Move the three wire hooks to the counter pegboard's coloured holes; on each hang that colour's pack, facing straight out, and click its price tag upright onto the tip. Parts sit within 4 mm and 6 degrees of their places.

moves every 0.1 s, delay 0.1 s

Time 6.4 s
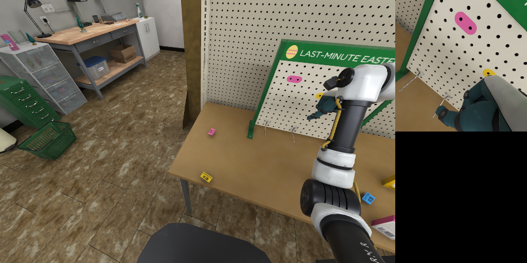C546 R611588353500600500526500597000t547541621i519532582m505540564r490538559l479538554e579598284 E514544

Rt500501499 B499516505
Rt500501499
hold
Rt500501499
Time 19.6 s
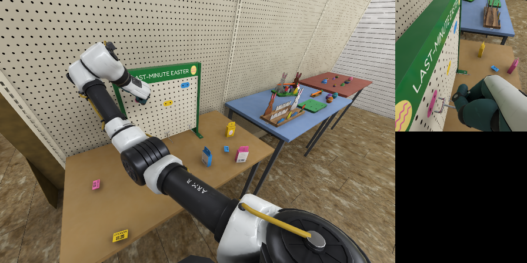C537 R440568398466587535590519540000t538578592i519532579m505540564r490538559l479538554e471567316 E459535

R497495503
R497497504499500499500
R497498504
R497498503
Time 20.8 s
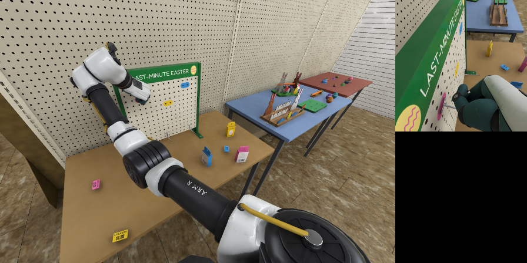C537 R438569401458577547588522543000t538578592i519532579m505540564r490538559l479538554e471576314 E459535

R501504496509500506500
R501502497508500505500
R501501498
hold
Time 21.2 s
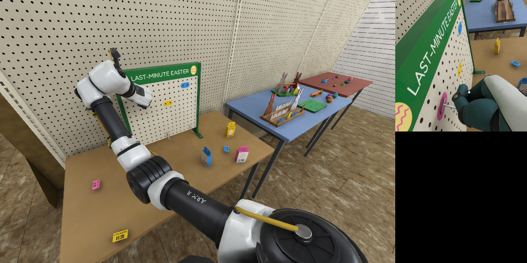C537 R438571401453569555586523546000t538578592i519532579m505540564r490538559l479538554e472584311 E459535

hold
hold
R500498498t505492508l499500500
hold
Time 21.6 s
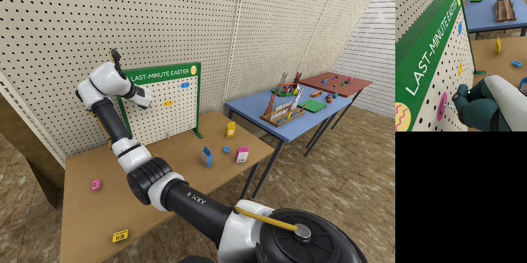C537 R439571401453569555586523545000t539578593i519532579m505540564r490538559l479538554e472584311 E459535

Rt504492508
Rt504491508
Rt504491508
Rt503491507
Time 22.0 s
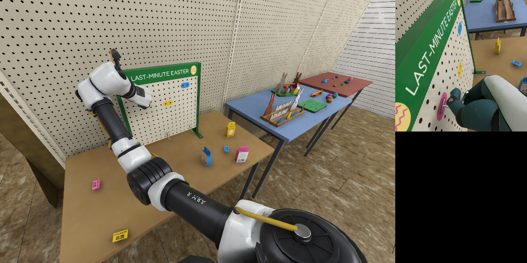C537 R439571401453569555586523545000t545566604i519532578m505540564r490538559l478538554e472584311 E459535

Rt502490507
Rt502490507
Rt502489506
Rt502489506
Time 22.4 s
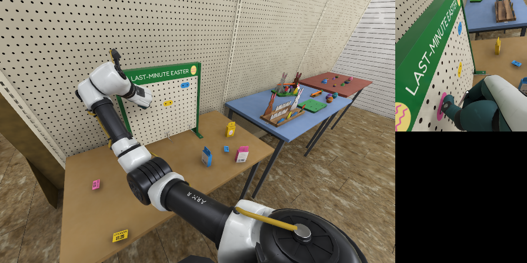C537 R439571401453569555586523545000t548555612i519532578m505540564r490538559l478538554e472584311 E459535

Rt502489505
Rt502489505
Rt501491503
Rt501494502
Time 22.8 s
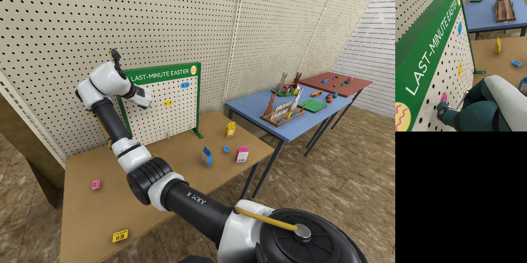C537 R439571401453569555586523545000t550542618i519532578m505540564r490538559l478538554e472584311 E459535

hold
R500503498t501496502
R502511497500499499500
R503518496501498498500
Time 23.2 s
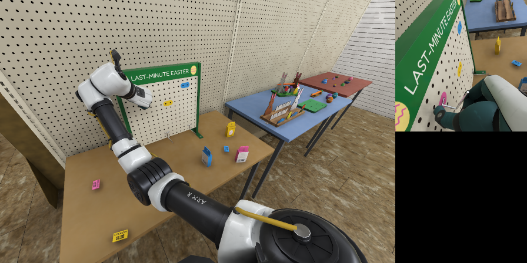C537 R439573400453569555586522546000t551536620i519532578m505540564r490538559l478538554e472586311 E459535

R504519494501497498500
R503519493501496498500
R503520494500496498500
R501518496500497498500
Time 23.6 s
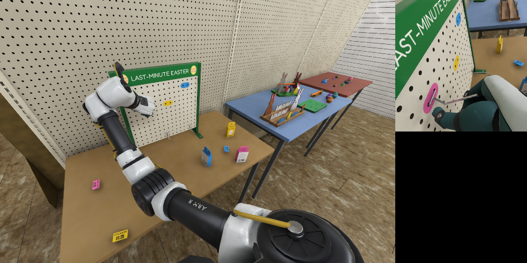C537 R440582399452570553584520550000t551536621i519532578m505540564r490538559l478538554e475594307 E459535

R501516498501498498500
R500512498501498499500
R500511497t498502500
R503507493500499499500t497505500
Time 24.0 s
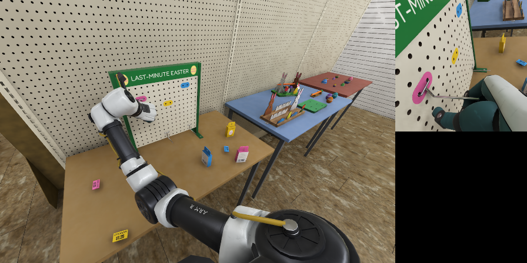C537 R440588398452570552583518553000t551536621i519532578m505540564r490538559l478538554e476598305 E459535

R509505486499500499500
R512502481498500499500t498504499
R513500479498500498500t498502500
R510498483498500498500t499501500
